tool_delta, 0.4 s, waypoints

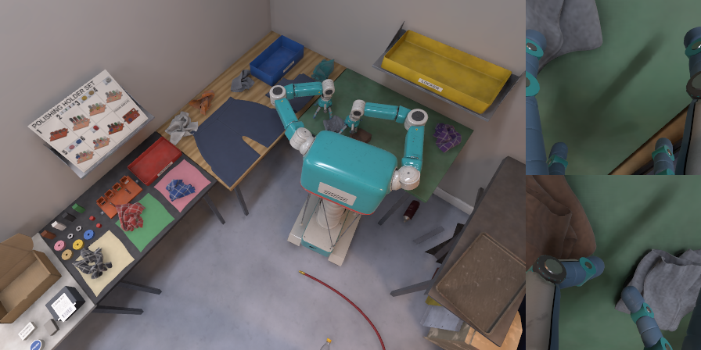R 407 1485 1046, -5 100 8, -57 -9 82, 25, tips 0 -19 123, 97 0 108, 0 19 123, -97 0 108. L 265 1486 1196, -4 100 3, -77 -1 -63, 126, tips 0 73 123, 71 0 124, 0 -72 123, -68 0 126. Base. Camera 2350, -7 89 45, 100 8 0

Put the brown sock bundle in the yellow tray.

R503508485503500500499t500500500i499500500m500501500r501500501 L505503486500502499500t500500500i503500499m500500500r495500497 B500500500
